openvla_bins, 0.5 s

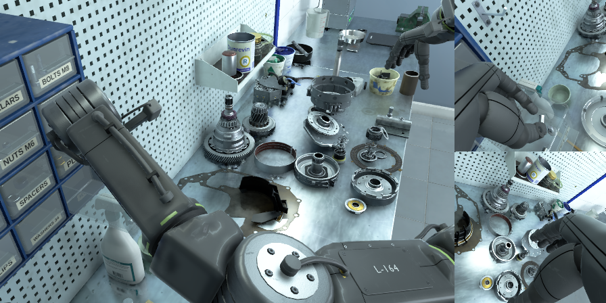R 356 -154 841, 1 81 58, -37 -54 76, 81, tips 13 -10 103, 18 89 104, 3 90 105, -11 90 102, -24 88 86. L -150 39 681, 33 72 61, 51 41 -76, 5, tips 12 -27 104, 13 -52 105, 6 -37 62, -8 -34 56, -18 -33 50. Camera 909, 0 -81 -59

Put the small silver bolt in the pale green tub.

128 128 128 128 128 128 255 128 128 128 128 128 128 128 128 128 128 128 128 128 128 128 132 148 143 143 140 137 15 128 128 128 128 128 128 128 128 128 128 128 128 128 128 128
